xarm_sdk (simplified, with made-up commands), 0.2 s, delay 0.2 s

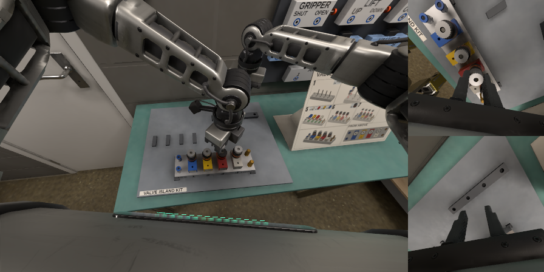R 530 -106 964, 0 0 -100, -30 -95 0, 34. L 319 -36 953, 0 0 -100, 82 -57 0, 25. Base. Head 4 57. Camera 110 4 1329, 54 4 -84, 7 -100 0
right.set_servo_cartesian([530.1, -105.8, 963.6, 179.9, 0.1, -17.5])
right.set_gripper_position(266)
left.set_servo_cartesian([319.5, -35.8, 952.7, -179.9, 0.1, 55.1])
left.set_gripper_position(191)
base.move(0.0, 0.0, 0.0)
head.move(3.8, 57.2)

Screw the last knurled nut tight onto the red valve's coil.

right.set_servo_cartesian([529.9, -105.5, 963.9, 179.9, 0.1, -17.5])
left.set_servo_cartesian([314.9, -43.9, 950.8, -179.8, 0.0, 65.4])
left.set_gripper_position(10)
base.move(-0.1, 0.0, 0.0)
